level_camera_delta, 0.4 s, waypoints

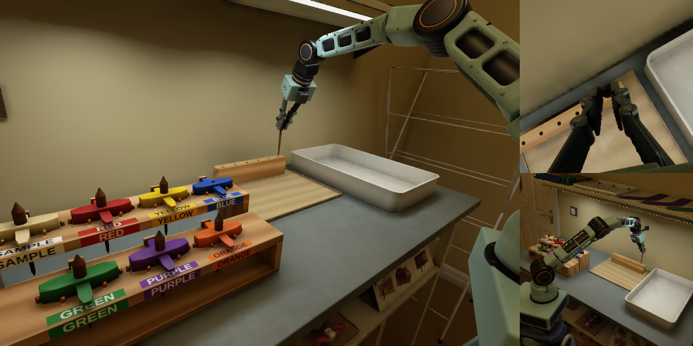R 98 198 1035, -20 87 46, 92 0 40, 14. Base. Camera 409, 3 36 93, 100 -7 0

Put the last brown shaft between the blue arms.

R469465349500500500486
